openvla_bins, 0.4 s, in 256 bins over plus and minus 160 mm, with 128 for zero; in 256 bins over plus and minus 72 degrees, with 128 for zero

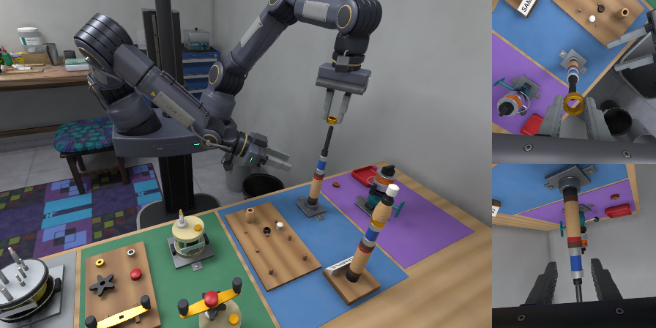R 113 -6 759, 92 34 20, 3 -56 83, 42. L 223 -122 680, -6 83 55, -86 -32 40, 26. Base. Camera 583, 6 -83 -56

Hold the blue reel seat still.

172 129 128 128 127 128 98 127 162 150 128 128 128 2 128 128 128
